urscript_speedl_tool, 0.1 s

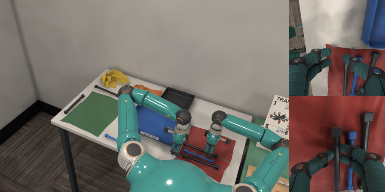R 391 1132 931, -3 100 -7, -42 -7 -91, 8, tips 0 -13 145, 12 13 146, -12 12 146. L 219 1098 907, 0 100 1, 45 -1 89, 20, tips 0 19 145, 12 -18 146, -12 -18 146. Base. Camera 1163, 3 64 77, 100 -5 0

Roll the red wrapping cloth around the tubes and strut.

speedl(in_tool([0.022, -0.007, -0.002, 0.00, 0.00, 0.00]), a=5) # right
rq_move(255) # right
set_thumb([0.000, 0.000, 0.000]) # right
set_index([0.000, 0.000, 0.000]) # right
set_middle([0.000, 0.000, 0.000]) # right
speedl(in_tool([0.000, 0.000, 0.000, 0.00, 0.00, 0.00]), a=5) # left
rq_move(215) # left
set_thumb([0.000, 0.000, 0.000]) # left
set_index([0.000, 0.000, 0.000]) # left
set_middle([0.000, 0.000, 0.000]) # left
set_base([0.000, 0.000, 0.00])
